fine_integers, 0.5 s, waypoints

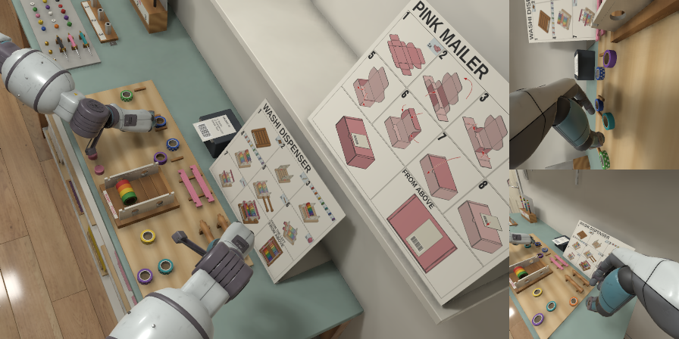R 755 -346 295, -12 29 -95, 92 40 0, 26, tips 21 35 153, 30 81 155, 6 81 155. L 806 286 58, 32 70 -64, -91 41 0, 29, tips 22 -24 154, 22 -92 155, 9 -54 93. Base. Camera 403 -839 1388, 39 48 -79, 88 -45 16
75486,-34576,29450,-15731,-23929,-2554,2623,2110,3454,15319,3006,8092,15475,557,8143,15461,80626,28552,5782,-12657,19664,5935,2864,2175,-2379,15363,2200,-9157,15477,861,-5409,9252,0,0,0

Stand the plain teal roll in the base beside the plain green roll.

75487,-34596,29471,-15710,-23957,-2542,2634,2096,3470,15318,3005,8139,15459,559,8150,15460,80702,28497,2631,-12694,19572,5862,2824,2190,-2379,15369,2195,-9140,15473,859,-5419,9273,8,11,0
